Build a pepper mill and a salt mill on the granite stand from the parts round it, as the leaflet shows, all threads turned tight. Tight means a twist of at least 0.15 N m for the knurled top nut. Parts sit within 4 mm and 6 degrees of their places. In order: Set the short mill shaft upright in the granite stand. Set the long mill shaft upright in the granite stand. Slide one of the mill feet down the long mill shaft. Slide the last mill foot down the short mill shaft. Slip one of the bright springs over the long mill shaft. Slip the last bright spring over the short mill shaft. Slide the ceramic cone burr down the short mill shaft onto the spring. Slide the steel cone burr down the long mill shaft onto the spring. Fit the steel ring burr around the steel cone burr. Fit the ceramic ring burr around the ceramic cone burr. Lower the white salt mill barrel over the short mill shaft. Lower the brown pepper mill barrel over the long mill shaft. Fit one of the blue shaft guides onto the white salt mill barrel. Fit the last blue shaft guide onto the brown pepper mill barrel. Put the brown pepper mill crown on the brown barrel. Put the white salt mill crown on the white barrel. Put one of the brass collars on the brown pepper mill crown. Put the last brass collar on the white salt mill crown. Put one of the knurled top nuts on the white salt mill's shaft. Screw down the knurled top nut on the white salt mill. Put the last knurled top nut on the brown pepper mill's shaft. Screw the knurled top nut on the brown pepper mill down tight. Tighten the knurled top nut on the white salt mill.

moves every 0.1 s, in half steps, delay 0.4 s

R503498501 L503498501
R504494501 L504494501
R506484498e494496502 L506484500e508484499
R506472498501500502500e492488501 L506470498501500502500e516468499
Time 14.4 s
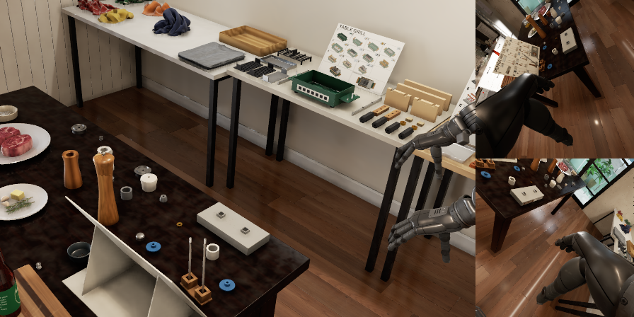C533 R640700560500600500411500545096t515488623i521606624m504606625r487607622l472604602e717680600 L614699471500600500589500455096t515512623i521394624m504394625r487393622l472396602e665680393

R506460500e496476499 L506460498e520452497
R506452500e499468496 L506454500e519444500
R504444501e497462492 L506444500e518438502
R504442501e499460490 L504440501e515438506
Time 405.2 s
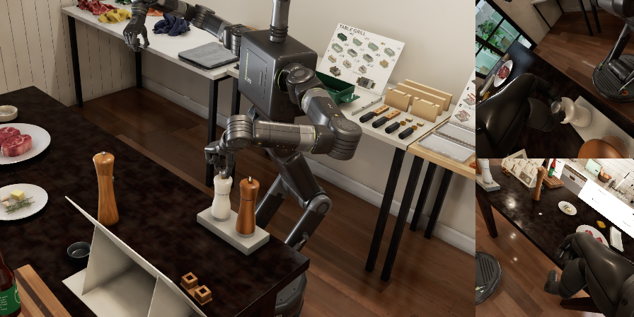C533 R415693747523597489458500409015t517526607i518568607m506544574r490540566l479539560e471676814 L501719573500600500543500409016t519470624i524439625m507440625r490459557l479460552e582681565

L502498499500504500500
hold
hold
Lt495466484
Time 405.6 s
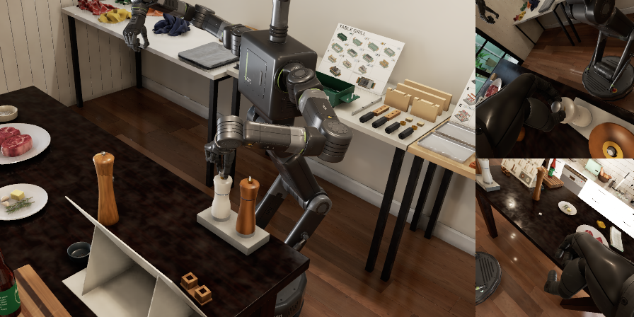C533 R415693747523597489458500409015t517526607i518568607m506544574r490540566l479539560e471676814 L501719573500600500522500402016t519470624i524439625m507440625r490458556l478459551e576683564

hold
hold
hold
Lt497477492i498512496m499511495
Lt499494499i500503499m500503499
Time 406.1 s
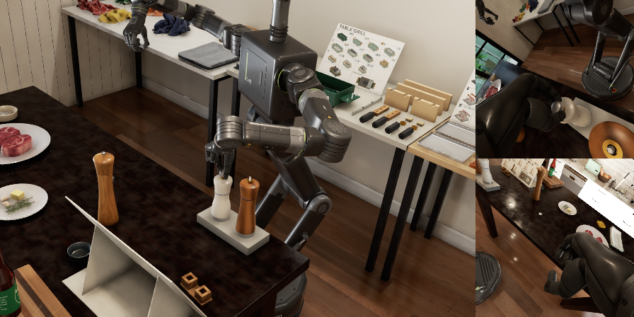C533 R415693747523597489458500409015t517526607i518568607m506544574r490540566l479539560e471676814 L501719573500600500522500402016t518470624i524439625m507440625r489457556l478458551e576683564

Lt500501500i500499500m500499500
Lt500501500i500499500m500499500
Lt499501500i500498500m500498500
Lt499501500i500498500m500498500
Lt498505500i500493500m500493500r500501502l500501501
Lm500492500r501503503l501502505
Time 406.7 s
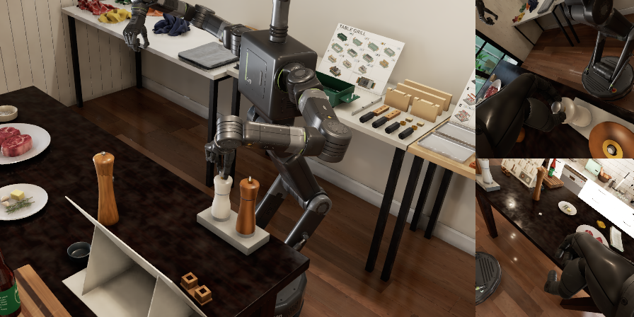C533 R415693747523597489458500409015t517526607i518568607m506544574r490540566l479539560e471676814 L501719573500600500521500402020t519473625i524437626m507438625r489457556l478458551e576683564

Lt498503500m500495500r500502506l500501503
Lr500501504l501502503
Ll501502503
Lt499499500r500500502
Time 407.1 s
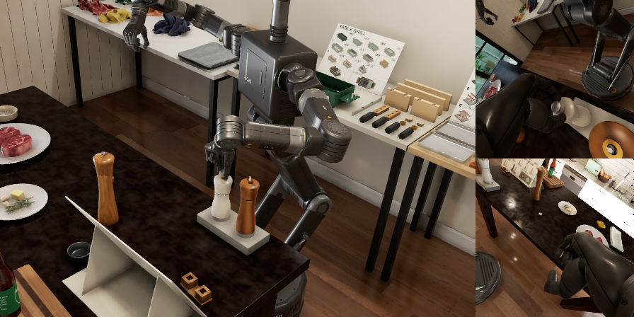C533 R415693747523597489458500409015t517526607i518568607m506544574r490540566l479539560e471676814 L501719573500600500521500402031t517477625i524431626m507431625r490459558l478459553e575683564

Lr500500502
Lr500500502l500500502
Lr500500502
Lr500500502
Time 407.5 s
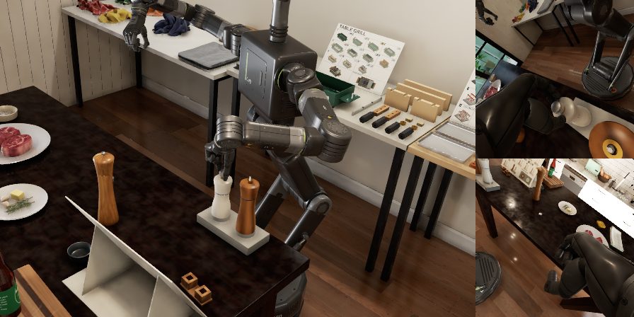C533 R415693747523597489458500409015t517526607i518568607m506544574r490540566l479539560e471676814 L501719573500600500521500402033t516478625i524430626m507430625r490460562l479462557e575683564

Lr500500502l500499501
L502498499500498500500
L502500499500468500500
L501500502500426500500
L503498501500396500500l501500500
L503496501500388500500
L503498501500390500500
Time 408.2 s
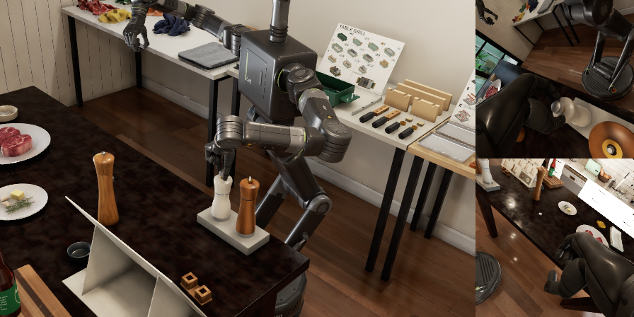C533 R415693747523597489458500409015t517526607i518568607m506544574r490540566l479539560e471676814 L501719573500600500523500403032t515477625i524430626m507430625r490460566l478461560e576683564

L501498502501394502500
L498498501501416502500
L496498501501456502500
hold
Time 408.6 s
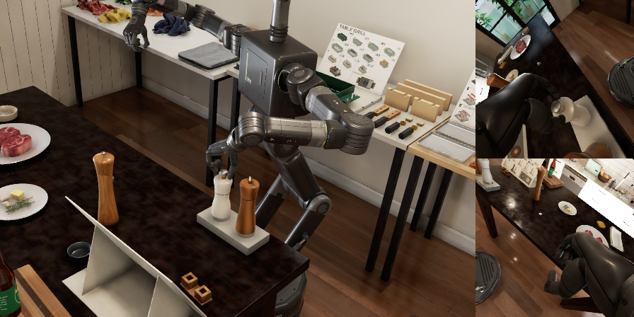C533 R415693747523597489458500409015t517526607i518568607m506544574r490540566l479539560e471676814 L501719573501600500585499448032t515477625i524430626m507430625r490460566l479461560e595676569

hold
Lt500494500i500506500m500505500
hold
L500498500t500494500i500506500m500505500
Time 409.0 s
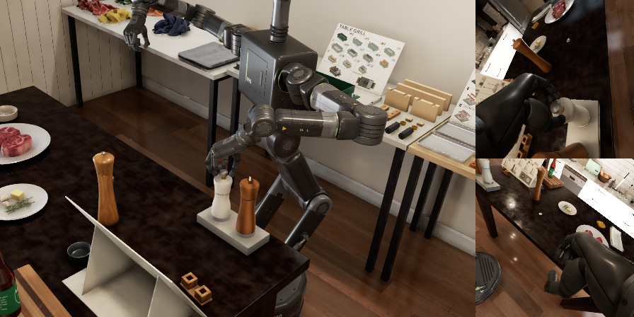C533 R415693747523597489458500409015t517526607i518568607m506544574r490540566l479539560e471676814 L501719573500600500599500483032t515477625i524430626m507430625r490460566l479461560e601673572

Lt500495500i500506500m500505500
Lt500500499i500506500m500505500
Lt500498499i500502499m500501499
Lt501484495i499506497m499505497r500500499l500500499
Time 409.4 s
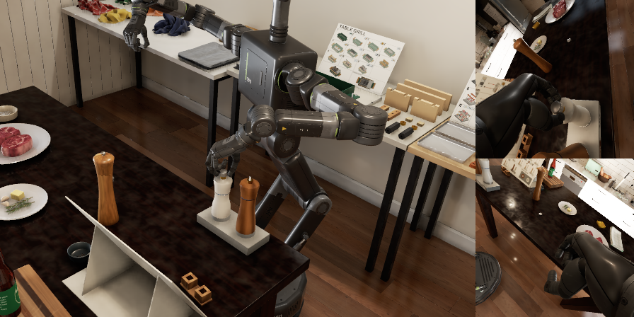C533 R415693747523597489458500409015t517526607i518568607m506544574r490540566l479539560e471676814 L501719573500600500599500483022t515471625i524436626m507434625r490460566l479461560e601673572

Lt503470490i498511496m499511495r500500497l500500497
Lt504462483i497517493m499517492
Lt504465484r500500497l501500497
L500498500500506500500i496518493m499518492r500500497
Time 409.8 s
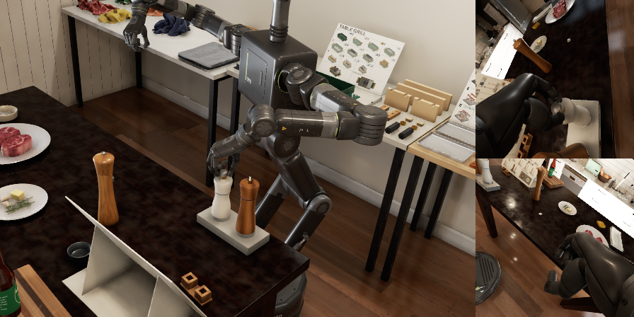C533 R415693747523597489458500409015t517526607i518568607m506544574r490540566l479539560e471676814 L501719573500600500599500483020t515472625i524439626m507436625r490460566l479461560e601673572

L500498500500520500500l501499498
L499498498500532500500r500500497l500499498
L499498498500536500500
L497498499500538500500r500499497l500500498
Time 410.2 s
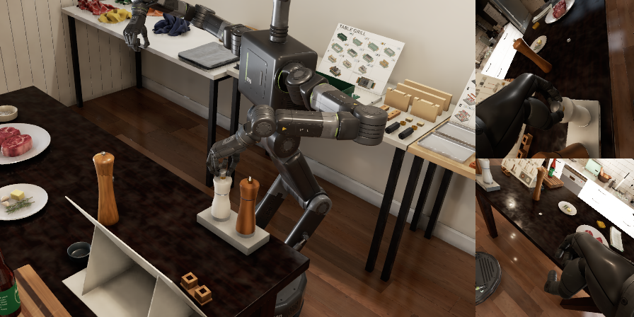C533 R415693747523597489458500409015t517526607i518568607m506544574r490540566l479539560e471676814 L501719573500600500598500481015t515468624i525439625m506436625r490460562l479461556e601673572

L498498501500538500500t501468486i496517494m500516493l500499498
L500498500500538500500t499468485i496518493r500499498l500499498
L500498500500538500500t498466484i496519492m500515493r500499498
L500498500500538500500t497466484l500499499
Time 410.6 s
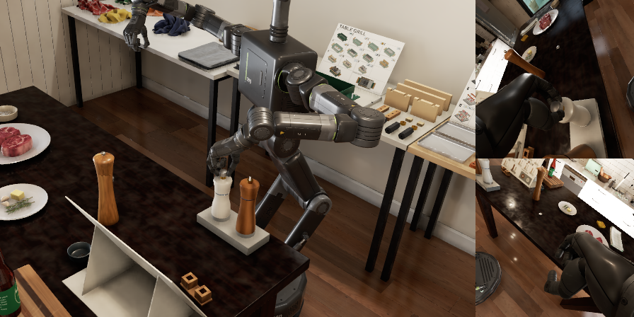C533 R415693747523597489458500409015t517526607i518568607m506544574r490540566l479539560e471676814 L501719573500600500593500462015t518468624i525439625m505437625r490460559l479460554e599674571

L500498500500538500500t495466484r500499499
L500498500500532500500
L500498500500518500500
Lt493466484m500513494r499498499
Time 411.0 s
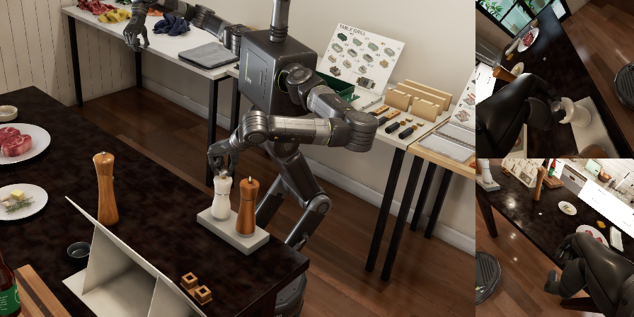C533 R415693747523597489458500409015t517526607i518568607m506544574r490540566l479539560e471676814 L501719573500600500579500439014t521468624i522438626m505439624r490459557l478459552e594677569

hold
Lt492466484
Lt496472488i499516494m500511495
Lt496489497i500506498m500504498
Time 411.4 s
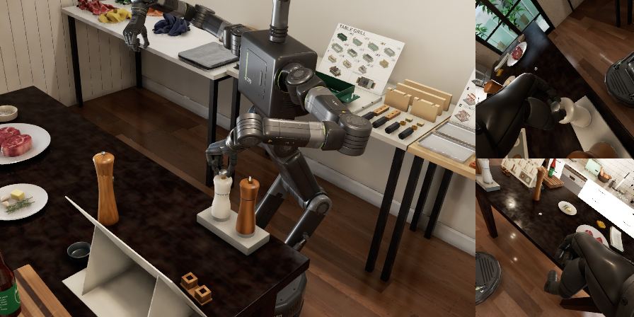C533 R415693747523597489458500409015t517526607i518568607m506544574r490540566l479539560e471676814 L501719573500600500568501426014t521468624i522438626m505439624r490457556l478458551e590679567

Lt500501500i500499500m500499500r500501500
Lt500501500
Lt500501500i499499500m500498500
Lt499502500i499498500m500498500
Lt498505500i500495500m500495500r500500501l500500501
Lt495507499i501494499m501493500r500502503l501502503
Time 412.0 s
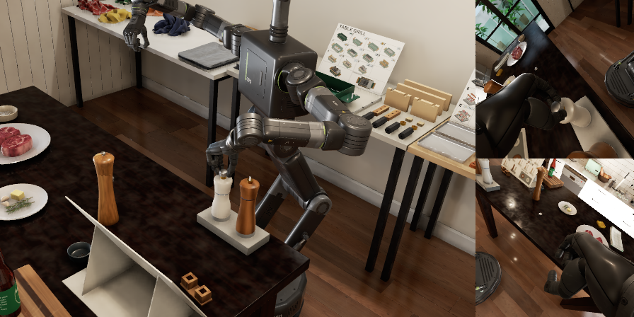C533 R415693747523597489458500409015t517526607i518568607m506544574r490540566l479539560e471676814 L501719573500600500568500426018t522470625i522436626m505438625r490457556l478458551e590679567

Lt495505500i502496500m501495501r500502506l501503504
Lt496502500r500501504l500501504
Li501500500m501500500l500501503
L497500499t498499500r500500502
Lt499497500i500503500m501503500r500500505l501501504
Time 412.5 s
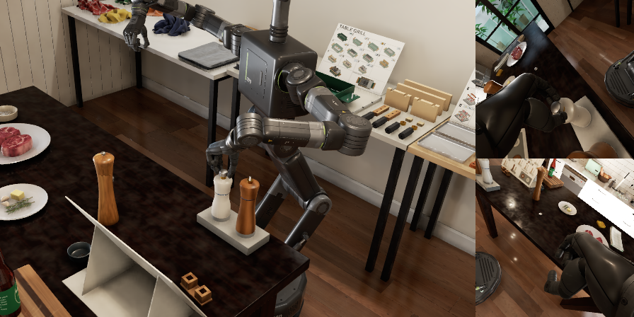C533 R415693747523597489458500409015t517526607i518568607m506544574r490540566l479539560e471676814 L501719573500600500567500426030t519476624i522431625m505431625r490459558l478459553e590679567

Lt499495500i500505500m500505500
Lt500495500m500505500r500500503
Lt500496500i500505500m500505500
Lt500496500i500505500m500505500
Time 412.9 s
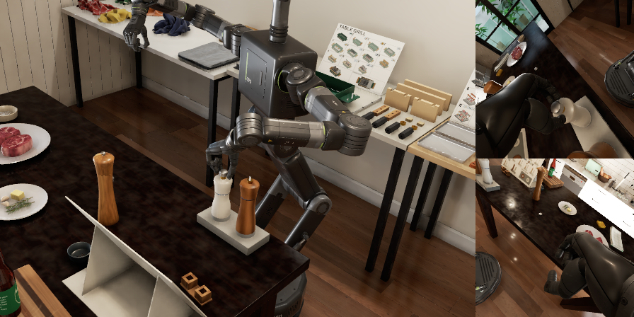C533 R415693747523597489458500409015t517526607i518568607m506544574r490540566l479539560e471676814 L501719573500600500567500426031t515476624i523430625m506431625r490460562l478461557e589679567

Lt500501500i500503500m500505500
Lt500494499i500503499m500502499
Lt502479493i499508497m499507496r500500498l500499498
Lt504467486i498514494m499513493r500500497l501500497
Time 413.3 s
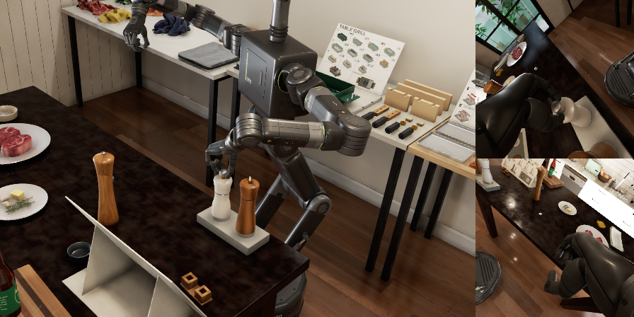C533 R415693747523597489458500409015t517526607i518568607m506544574r490540566l479539560e471676814 L501719573500600500567500426021t515472625i523436626m506437625r490460566l479461560e589679567

Lt504464484i497518493m499516492r500500497l501500497
L498498501500502500500t504466485i497519493r500500497l501500497
L498498501500514500500r500500497
L498498501500528500500r500500497l500500498
